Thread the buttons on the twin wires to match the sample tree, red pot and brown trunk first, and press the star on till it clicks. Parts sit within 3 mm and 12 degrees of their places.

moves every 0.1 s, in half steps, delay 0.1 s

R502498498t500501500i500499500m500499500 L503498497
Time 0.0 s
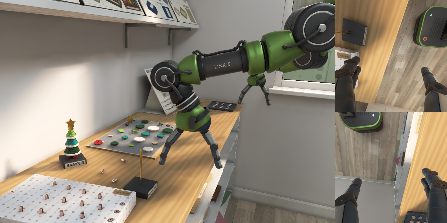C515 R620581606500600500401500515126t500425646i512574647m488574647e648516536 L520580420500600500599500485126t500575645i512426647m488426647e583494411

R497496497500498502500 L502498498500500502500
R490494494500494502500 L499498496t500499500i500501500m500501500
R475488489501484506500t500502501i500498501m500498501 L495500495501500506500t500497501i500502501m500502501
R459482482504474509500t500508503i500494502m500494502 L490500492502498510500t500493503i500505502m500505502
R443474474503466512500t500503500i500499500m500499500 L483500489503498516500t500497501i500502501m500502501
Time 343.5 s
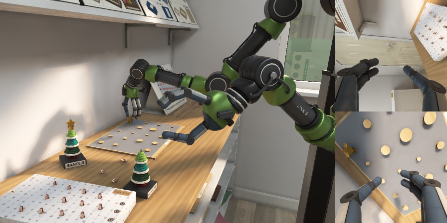C515 R463594574501600499565499424040t500471645i512528647m488528647e558548541 L503543392404513475513599503053t500535645i512465646m488465646e626563424

R480518632502512502500t500506500i500495500m500495500
R481516622502512502500t500506499i500495499m500496499
R486514601502510502500t500503500i500497500m500497500
R490510575t500504500i500495500m500495500
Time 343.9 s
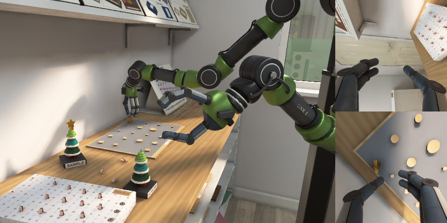C515 R459598595501600499560499420030t500477645i512523646m488523646e552541551 L503543393404513475513599503053t500535645i512465646m488465646e626563424

R496506546t500504500
R500502522500502500500t500504500i500495500m500495500
Rt500501500i500499500m500499500
Rt500506498i500495498m500495498
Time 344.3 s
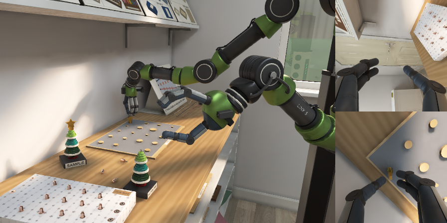C515 R458599603501600500558499419021t500481645i512519647m488518647e548536556 L503543393404513475513599503053t500535645i512465646m488465646e626563425

Rt500502500i500497500m500497500
Rt500504499i500496499m500497499
Rt500508497i500493498m500493498
Rt500501500i500499500m500499500
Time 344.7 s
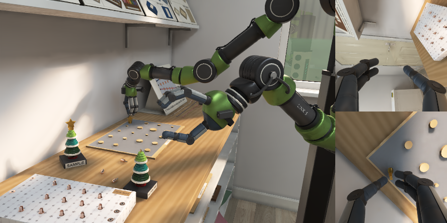C515 R458599603501600499558499419013t500485644i512515646m488515646e548536556 L503543393404513475513599503053t500535645i512465646m488465646e626563425

Rt500504499i500497499m500496499
Rt500495503i500504502m500503502
hold
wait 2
Rt500499500m500501500
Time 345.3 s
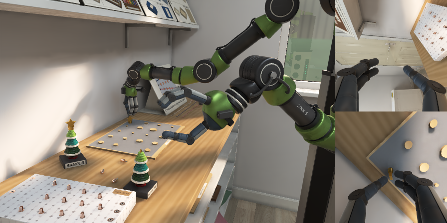C515 R458599603501600499558499419015t500483646i512516647m488515647e548536556 L503543393404513475513599503053t500535645i512465646m488465646e626563425

hold
R502498498
hold
hold
R502496498502500502500
R502496500
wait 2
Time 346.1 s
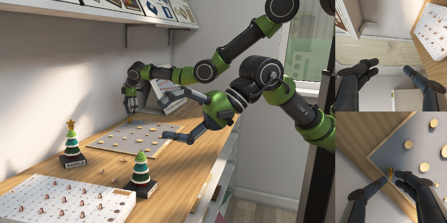C515 R458599603500600500558500419015t500483646i512516647m488515647e548536556 L503543393404513475513599503053t500535645i512465646m488465646e626563425

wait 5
R502504500
R504512500
R504522500
R504528500
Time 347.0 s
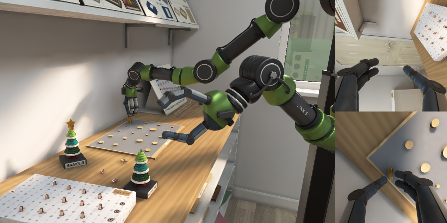C515 R458600603500600500558500419015t500483646i512516647m488515647e548536556 L503543393404513475513599503053t500535645i512465646m488465646e626563425

R502528500
R502524500
R502514500
hold
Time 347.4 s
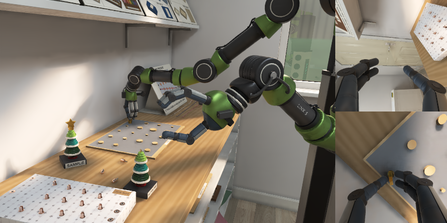C515 R458605603500600500558500419015t500483646i512516647m488515647e548536556 L503543393404513475513599503053t500535645i512465646m488465646e626563425

hold
hold
Rt500505500i500495500m500495500
hold
Rt500505500i500495500m500495500
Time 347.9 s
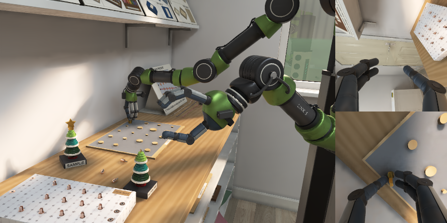C515 R458606603500600500558500419014t500484646i512515647m488515647e548535556 L503543393404513475513599503053t500535645i512465646m488465646e626563425

Rt500505500i500495500m500495500
Rt500501500i500495500m500495500
Rt500505498i500496499m500496499
Rt500515493i500489495m500490495
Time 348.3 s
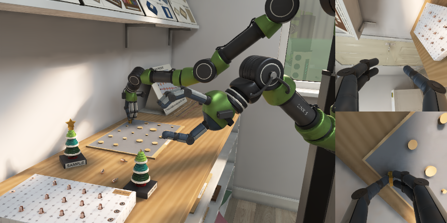C515 R458606603500600500558500419005t500488646i512510647m488510647e548535556 L503543393404513475513599503053t500535645i512465646m488465646e626563425

Rt500524486i500483491m500483491
Rt500526485i500481490m500481490
R502498500i500480490m500480490
hold
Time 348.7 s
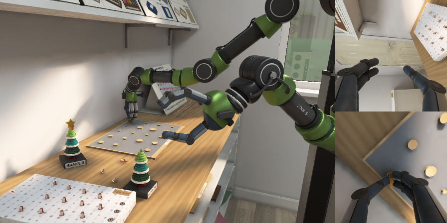C515 R458606603500600500558500419002t500491644i512510647m488509647e548535556 L503543393404513475513599503053t500535645i512465646m488465646e626563424

hold
R502486498
R504474494
R508460469498498500500
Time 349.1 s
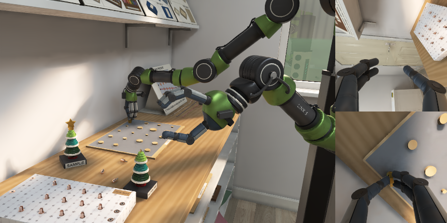C515 R458604603500600500558500419002t500491644i512509647m488509647e548536556 L503543393404513475513599503053t500535645i512465646m488465646e626563425

R513454439498494500500
R519458404500490500500
R523464380500488500500
R524468366500488500500
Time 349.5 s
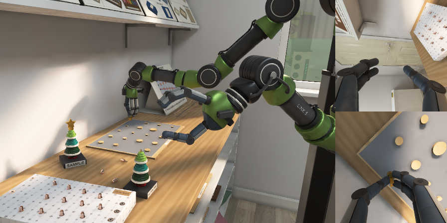C515 R460598593499600500561500421002t500491644i512509647m488509647e552541552 L503543393404513475513599503053t500535645i512465646m488465646e626563425

R525470360500486500500t500523487i500479489m500479489
R525470360500486500500
R525472360498486498500
R525472360498486498500
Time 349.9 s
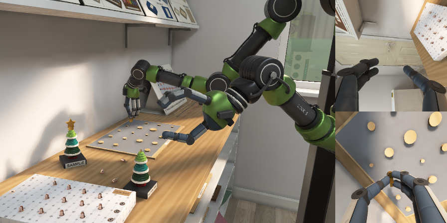C515 R464594571499600500567501425002t500491644i512509647m488509646e559548542 L503543392404513475513599503053t500535645i512465646m488465646e626563424

R525472360498486498500
R525470360500486500500
R525470360500486500500
R525470358500486500500
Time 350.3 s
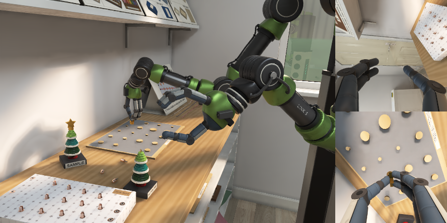C515 R467589548499600500572501431002t500491644i512509647m488509646e564552534 L503543392404513475513599503053t500535645i512465646m488465646e626563424

R527472359498486498500
R525472360498486498500
R525472360498486498500
R525472360500486500500
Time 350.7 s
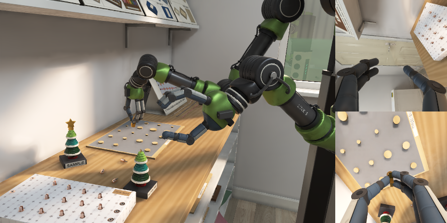C515 R471585526500600500578500437002t500491644i512509647m488509646e567554526 L503543392404513475513599503053t500535645i512465646m488465646e626563424

R525472360500486500500
R525470360500486500500
R525470362498486500500
R525470360498486500500
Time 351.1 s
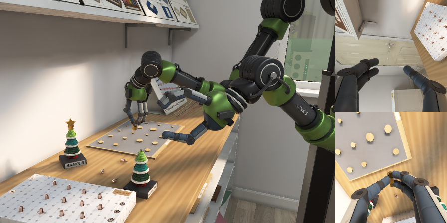C515 R475580503499600500582501443002t500491644i512509647m488509646e568553518 L503543392404513475513599503053t500535645i512465646m488465646e626563424

R525472362498486500500
R525472362500486500500
R525470362500486500500t500522488
R525470360500486498500
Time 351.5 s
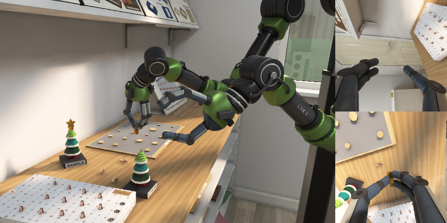C515 R479576480499600500586501450002t500491644i512509647m488509646e567551509 L503543392404513475513599503053t500535645i512465646m488465646e626563424

R525470360498486500500
R525472360498486500500
R526474364498486500500
R524480372500488500500
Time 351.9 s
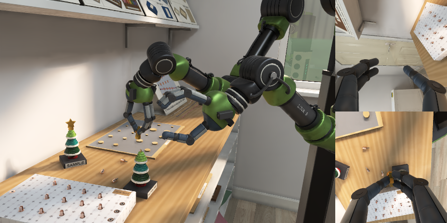C515 R482572457499600500590500457002t500491644i512509647m488509646e565546499 L503543392404513475513599503053t500535645i512465646m488465646e626563424

R523488384500488500500
R519498410
R513506439498494500500
R508506469
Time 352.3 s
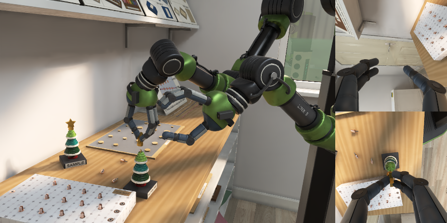C515 R486570439500600501592501462002t500491644i512509647m488509646e564540488 L503543392404513475513599503053t500535645i512465646m488465646e626563424

R505504488
hold
hold
hold
